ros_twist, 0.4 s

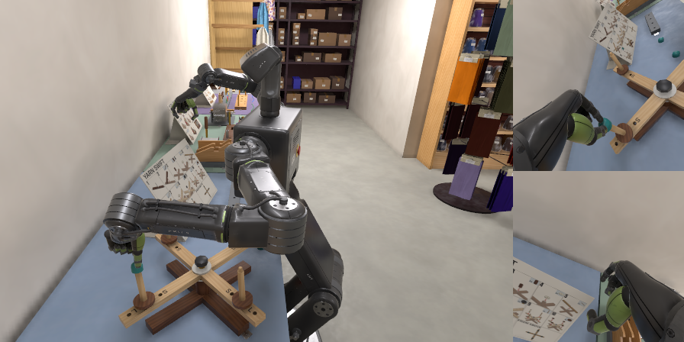R 460 -264 376, 1 1 -100, 100 0 1, 39, tips 15 10 115, 15 84 115, 6 43 74, -10 41 66, -21 39 60. L 228 474 244, 1 -1 -100, -71 70 -1, 0, tips 15 -35 125, 16 -56 125, 7 -43 74, -10 -40 66, -21 -39 59. Base. Camera -213 1007 772, 24 -88 -42, -96 -27 1

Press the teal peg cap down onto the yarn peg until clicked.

right_twist: {linear: {x: -0.001, y: -0.002, z: 0.000}, angular: {x: 0.00, y: 0.00, z: 0.00}}
right_gripper: {position: 0.039}
right_thumb: {thumb_x: 0.000, thumb_y: 0.000, thumb_z: 0.000}
right_index: {index_x: 0.000, index_y: 0.000, index_z: 0.000}
right_middle: {middle_x: 0.000, middle_y: 0.000, middle_z: 0.000}
right_ring: {ring_x: 0.000, ring_y: 0.000, ring_z: 0.000}
right_little: {little_x: 0.000, little_y: 0.000, little_z: 0.000}
left_twist: {linear: {x: 0.001, y: -0.001, z: -0.024}, angular: {x: 0.00, y: -0.01, z: 0.00}}
left_gripper: {position: 0.002}
left_thumb: {thumb_x: 0.000, thumb_y: 0.000, thumb_z: 0.000}
left_index: {index_x: -0.002, index_y: -0.005, index_z: 0.001}
left_middle: {middle_x: 0.000, middle_y: 0.000, middle_z: 0.000}
left_ring: {ring_x: 0.000, ring_y: 0.000, ring_z: 0.000}
left_little: {little_x: 0.000, little_y: 0.000, little_z: 0.000}
cmd_vel: {linear: {x: 0.000, y: 0.000}, angular: {z: 0.000}}
